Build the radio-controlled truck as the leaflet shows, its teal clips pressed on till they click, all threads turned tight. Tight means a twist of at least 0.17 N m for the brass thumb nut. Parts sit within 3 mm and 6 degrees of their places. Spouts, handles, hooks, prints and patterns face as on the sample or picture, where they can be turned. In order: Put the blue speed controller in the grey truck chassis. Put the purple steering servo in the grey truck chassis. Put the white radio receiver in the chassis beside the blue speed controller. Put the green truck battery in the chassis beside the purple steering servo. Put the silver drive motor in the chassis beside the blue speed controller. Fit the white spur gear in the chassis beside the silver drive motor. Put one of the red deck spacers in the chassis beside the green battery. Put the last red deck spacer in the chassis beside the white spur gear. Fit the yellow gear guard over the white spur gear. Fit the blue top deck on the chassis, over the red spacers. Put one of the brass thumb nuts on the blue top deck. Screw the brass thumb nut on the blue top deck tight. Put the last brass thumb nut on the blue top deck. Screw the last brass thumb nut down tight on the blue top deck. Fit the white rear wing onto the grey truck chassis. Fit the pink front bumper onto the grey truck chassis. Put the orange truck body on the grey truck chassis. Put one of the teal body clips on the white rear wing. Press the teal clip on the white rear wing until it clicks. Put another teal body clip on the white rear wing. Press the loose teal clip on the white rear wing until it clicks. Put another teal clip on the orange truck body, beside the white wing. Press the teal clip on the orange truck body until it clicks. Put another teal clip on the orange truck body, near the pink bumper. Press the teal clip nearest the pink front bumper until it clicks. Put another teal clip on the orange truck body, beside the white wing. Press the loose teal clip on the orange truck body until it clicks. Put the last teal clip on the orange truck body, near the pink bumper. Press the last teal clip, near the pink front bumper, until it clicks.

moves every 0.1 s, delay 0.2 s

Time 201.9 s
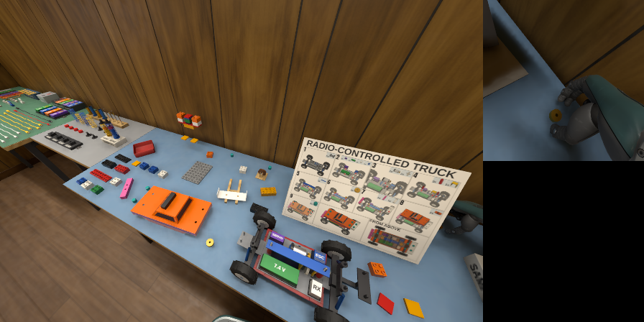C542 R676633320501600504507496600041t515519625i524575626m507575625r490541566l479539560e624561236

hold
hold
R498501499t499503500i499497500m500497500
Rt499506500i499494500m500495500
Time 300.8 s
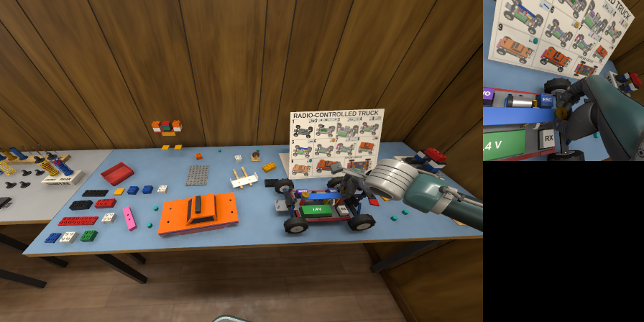C542 R592614339501600503543496590018t515530624i523562625m506563625r490543556l478541551e623551244

R499499499500476500500t500499500i500503500m500503500
R500499499500469500500t500497500i500504500m500504500e503497482
R500499498500465500500m500502500
R499499499500463500500i500503500m500501500r500499501l500499501
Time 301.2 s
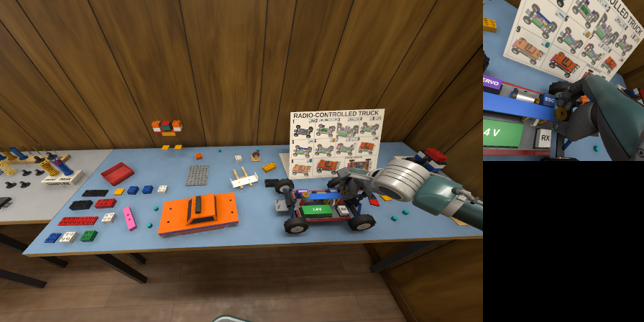C542 R592613339501600504521496598023t515527624i523564625m506566625r490543556l478541551e624552241

R499499499500464500500i500502500m500501500r500500503l501498503
R500498500500465500500i500502500r500498506l501498505
R500498499500465500500r500499503
R499498499500461500500r500497504e498510515
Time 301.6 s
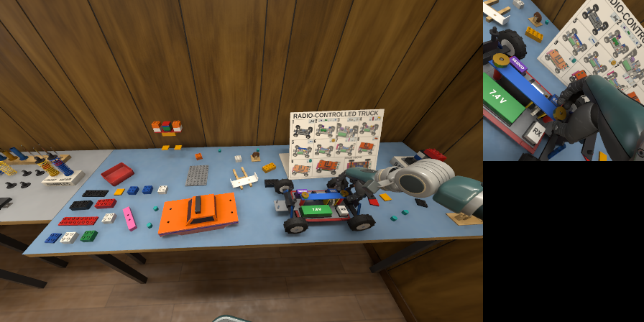C542 R592613339500600503471497596028t514525624i523568625m506568625r490543558l478540553e625551237

R498498499501458500500r500498504l500500502
R498499500501454501500
R498498500500450500500l500500502
R498499500500447500500r500501502
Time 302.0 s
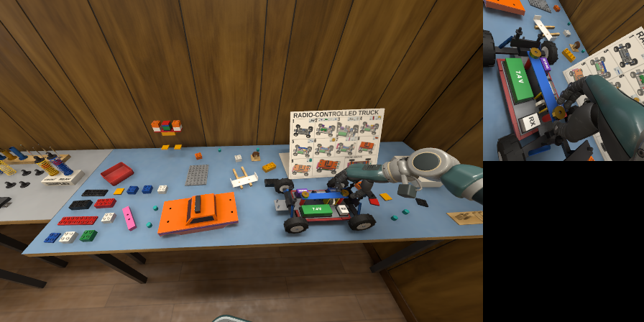C542 R592612339498600503425497566029t514525624i523569625m506568625r490539564l479539557e624554242

R498499500500446500500l500500502
R498500499500446500500
R498500499500446499500
R499501499500446498500e469498548
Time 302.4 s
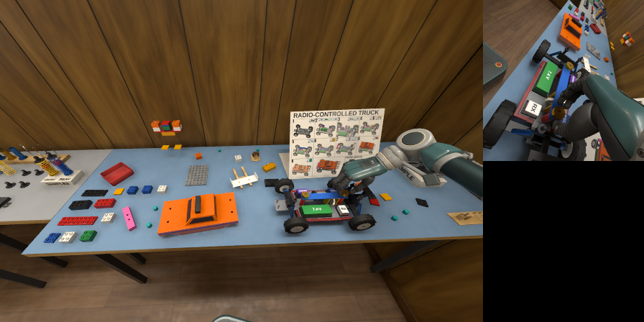C542 R592612339496600501400496497029t514525624i523569625m506568625r490540566l478539559e618557260

R499500500500446498500
R499500500500445498500l501500500e470493536
R498501499499445498500
R499500499499451498500e477479522
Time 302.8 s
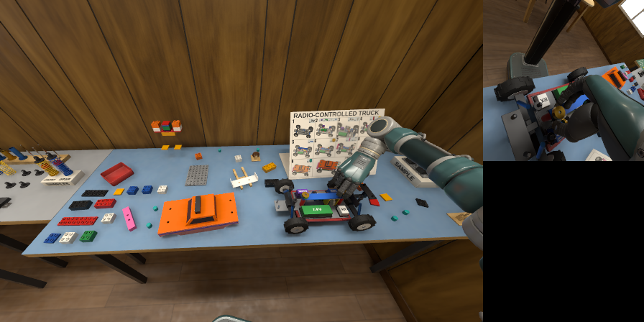C542 R591613339496600499431497428029t514525624i523569625m506568625r490540566l478539559e606557278

R499499499500461499500e485479514
R500499499500474499500
R500500498500487499500
hold
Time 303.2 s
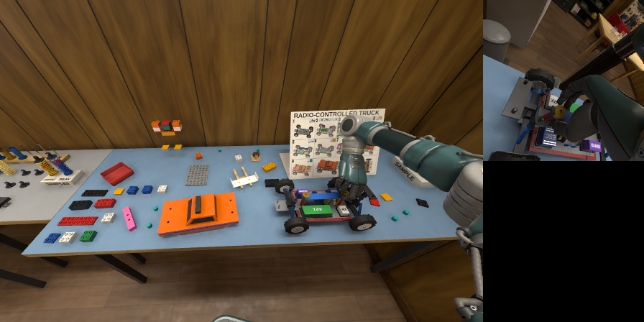C542 R591613339499600498487497401029t514525624i523569625m506568625r490540566l479539559e598550287

hold
hold
R498499499500501500500t501505500i500495500m500496500
R498499499500502500500
R499500499t500505500i500495500m500496500
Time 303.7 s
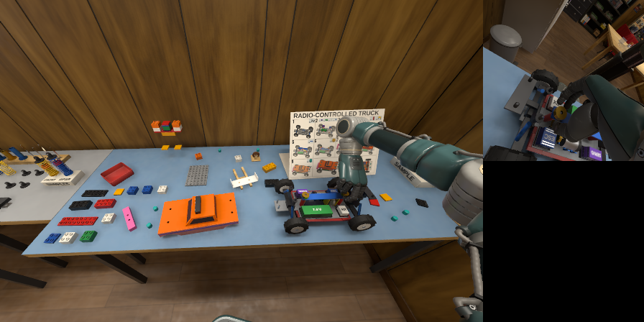C542 R592613339500600497494497400029t514525624i523569625m506568625r490540566l479539559e598550287

R499500499500502500500t500504500i500495500m500496500
Rt500499500i501500500m500496501
R499499499500503499500m500496501
R499500500500513499500t501506498i499496499m500499499r500500499
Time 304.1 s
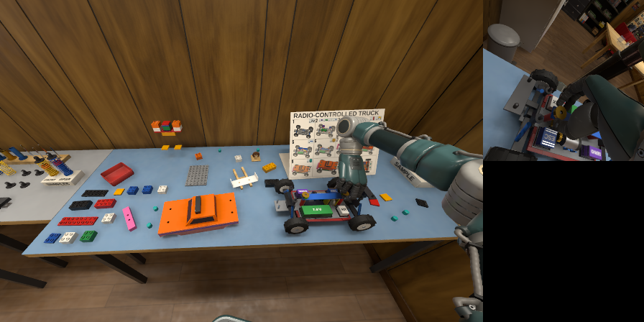C542 R591613339499600497491497400020t515530625i524564626m506564625r490540566l479539559e598550287

R500500500500525500500t501513497i499492498m500496497r500500497l500500498e502505498
R500500499501538500500t501510497i499493498m500497497
R500499498501547500500t502510498m500495498r500500497l501500497e517505484
R500499498500552500500t503511497i498493498m500494498r500500497
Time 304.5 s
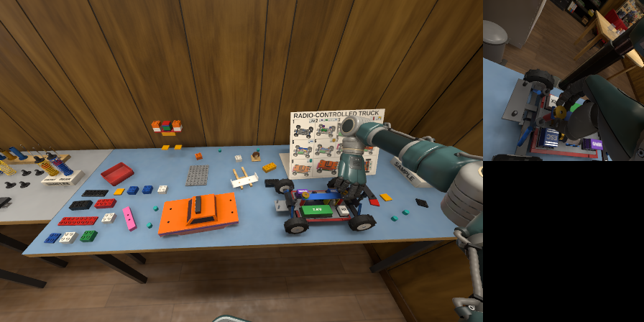C542 R592613339499600497473497404018t514531624i524564626m506563625r490540565l479539559e598551287

R499499498500554500500t503513497i498492498r500500497l501501498e527503468
R499499498500554500500t503515495i498491497m500493497r500500497l500500498
R499499498501554501500t503516495r500500497l500500498e530499456
R498500498501554501500l500500498
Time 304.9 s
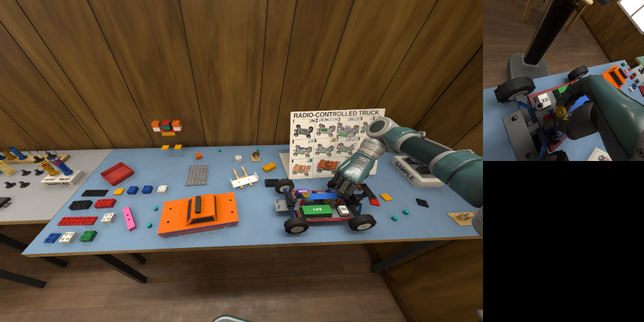C542 R592613339498600498417497445017t514531624i524563625m506563625r490540561l479539556e607552277

R498499498501554500500r500501497l500501498
R498499498501553500500e520496450
R498499498501552500500
R497499499501547500500r499501499l500501499e510492462
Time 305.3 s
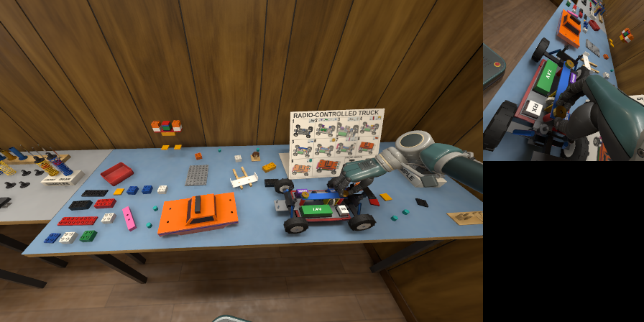C542 R592613339497600501402497519016t514532624i524563625m507563625r490540558l479540553e619552258

R498499499501542500500t504514496m499494498
R498499499500538500500t504516495r500501499l500501499e503488480
R497500499500536500500t503512496i499492498m500495498r500501499
R497500499500534500500t502511497i499493498m500497499e502498489
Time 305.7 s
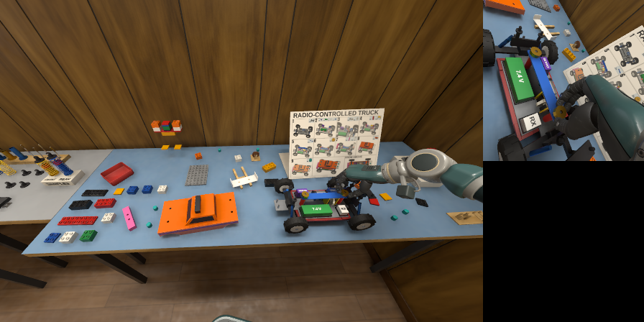C542 R592613339498600503436497577016t514532624i524563625m506562625r490542557l478541552e623548242

R497500499500533500500t503513496i499492498m500496498r500501499e502507493
R497500499500534500500t504515496m500495498e502514497
R498499500500537500500t504517495i498491498m500494498e501515503
R498499500500538500500e500516509
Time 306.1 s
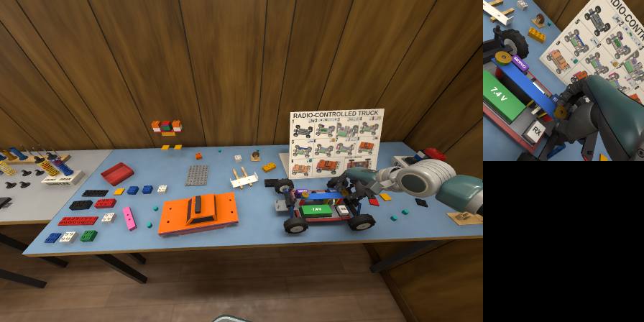C542 R592614339499600503479497598017t514531624i524563625m506562625r490542556l478542551e624547238

R498499500500535499500
R498499500500530499500i499491497
R499499500500518499500
R499499500
